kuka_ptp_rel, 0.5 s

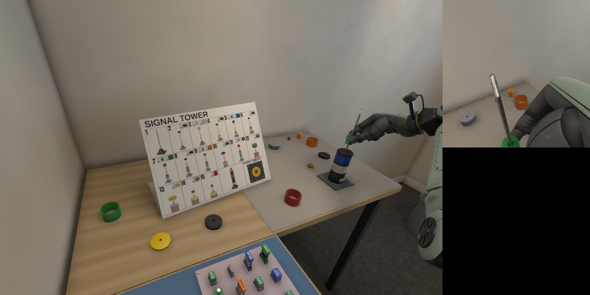R joints 59 -4 125 42 -85 13, 452 -246 190, 48 48 -73, 69 -72 -2, 8, tips 21 37 149, 21 73 150, 8 55 76, -13 51 67. Torso joints 678. Base. Camera 68 477 515, 77 -41 -50, -45 -89 4

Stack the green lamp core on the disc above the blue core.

PTP_REL {A1 -0.06, A2 -1.77, A3 -3.72, A4 0.42, A5 4.14, A6 -3.64}
GRIP(0.0)
